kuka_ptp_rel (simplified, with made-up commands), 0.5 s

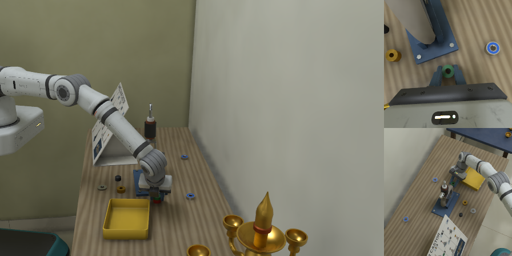R joints 22 79 47 30 69 53, 731 -160 23, 1 50 -87, 100 0 1, 27. Torso joints 513. Camera 893 -1371 767, -4 93 -36, 100 7 6

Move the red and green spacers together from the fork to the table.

PTP_REL {A1 -0.01, A2 0.45, A3 -0.58, A4 -0.01, A5 0.18, A6 0.07}
GRIP(46.1)
